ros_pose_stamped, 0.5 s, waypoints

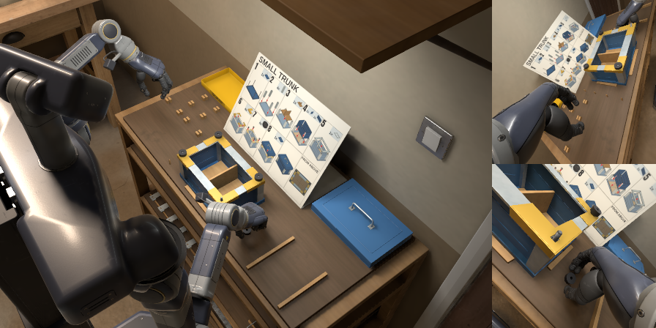R 423 -25 34, 0 0 -100, 97 25 0, 34, tips 15 22 124, 23 71 126, 7 72 125, -10 40 66, -21 39 59. L 416 453 220, -1 -1 -100, -76 65 0, 34, tips 15 -22 124, 24 -72 126, 6 -71 125, -10 -40 66, -22 -39 60. Base. Camera -33 -646 1222, 38 53 -76, 81 -59 0
right_pose: {position: {x: 0.4229, y: -0.0248, z: 0.0337}, orientation: {x: -0.612, y: -0.791, z: 0.001, w: 0.001}}
right_gripper: {position: 0.0339}
right_thumb: {thumb_x: 0.0149, thumb_y: 0.0224, thumb_z: 0.1241}
right_index: {index_x: 0.0235, index_y: 0.0708, index_z: 0.1257}
right_middle: {middle_x: 0.0068, middle_y: 0.0716, middle_z: 0.1254}
right_ring: {ring_x: -0.0099, ring_y: 0.0402, ring_z: 0.0658}
right_little: {little_x: -0.0211, little_y: 0.0393, little_z: 0.0593}
left_pose: {position: {x: 0.4161, y: 0.4531, z: 0.2196}, orientation: {x: 0.418, y: -0.909, z: 0.001, w: 0.003}}
left_gripper: {position: 0.0344}
left_thumb: {thumb_x: 0.0152, thumb_y: -0.0220, thumb_z: 0.1242}
left_index: {index_x: 0.0238, index_y: -0.0717, index_z: 0.1255}
left_middle: {middle_x: 0.0058, middle_y: -0.0711, middle_z: 0.1251}
left_ring: {ring_x: -0.0101, ring_y: -0.0399, ring_z: 0.0659}
left_little: {little_x: -0.0216, little_y: -0.0389, little_z: 0.0596}
base: {forward: 0.0000, left: 0.0000, turn_left: 0.000}

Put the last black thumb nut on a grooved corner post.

right_pose: {position: {x: 0.4227, y: -0.0242, z: 0.0310}, orientation: {x: -0.612, y: -0.791, z: 0.001, w: -0.003}}
right_gripper: {position: 0.0327}
right_thumb: {thumb_x: 0.0149, thumb_y: 0.0238, thumb_z: 0.1241}
right_index: {index_x: 0.0235, index_y: 0.0683, index_z: 0.1257}
right_middle: {middle_x: 0.0068, middle_y: 0.0691, middle_z: 0.1254}
right_ring: {ring_x: -0.0100, ring_y: 0.0402, ring_z: 0.0653}
right_little: {little_x: -0.0217, little_y: 0.0393, little_z: 0.0586}
left_pose: {position: {x: 0.4163, y: 0.4530, z: 0.2196}, orientation: {x: 0.418, y: -0.909, z: 0.002, w: 0.003}}
left_gripper: {position: 0.0346}
left_thumb: {thumb_x: 0.0157, thumb_y: -0.0221, thumb_z: 0.1241}
left_index: {index_x: 0.0238, index_y: -0.0716, index_z: 0.1255}
left_middle: {middle_x: 0.0059, middle_y: -0.0707, middle_z: 0.1252}
left_ring: {ring_x: -0.0101, ring_y: -0.0400, ring_z: 0.0660}
left_little: {little_x: -0.0214, little_y: -0.0388, little_z: 0.0596}
